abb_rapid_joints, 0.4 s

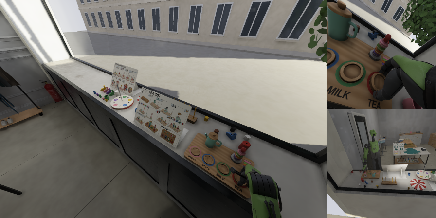R joints 0 19 118 -86 33, 463 -282 35, 0 0 -100, 89 -46 0, 52, tips 15 13 124, 24 80 125, 6 79 126, -10 43 56. Torso joints 822. Base. Camera 130 29 672, 73 26 -63, 34 -94 0
MoveAbsJ [-0.1,19.4,118.1,-85.5,33.3], vmax, fine, tool0;
g_MoveTo 51.7;
Set_thumb [15.3,12.9,124.4];
Set_index [23.7,79.8,125.3];
Set_middle [6.4,79.4,125.6];
Set_ring [-10.0,42.6,55.8];
Set_torso [822.3];
Set_base [0.0,0.0,0.0];

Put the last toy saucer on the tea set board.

MoveAbsJ [-0.1,19.4,118.2,-85.6,33.3], vmax, fine, tool0;
g_MoveTo 55.0;
Set_thumb [15.2,10.7,124.3];
Set_index [23.9,82.4,125.2];
Set_middle [6.4,82.0,125.5];
Set_ring [-9.9,42.6,55.7];
